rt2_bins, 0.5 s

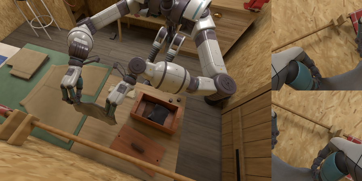R 930 -26 1102, 45 35 -82, 80 26 55, 0, tips 22 50 152, 33 67 154, 6 62 152. L 877 146 1098, 56 -1 -83, -80 -27 -54, 0, tips 21 -51 152, 30 -69 155, 6 -68 153. Camera 974 356 1690, -40 -27 -88, -59 81 2

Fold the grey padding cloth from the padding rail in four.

0 150 127 83 126 134 128 255 128 128 128 128 128 128 128 128 128 149 127 84 127 134 128 254 128 127 128 128 128 128 128 128 128
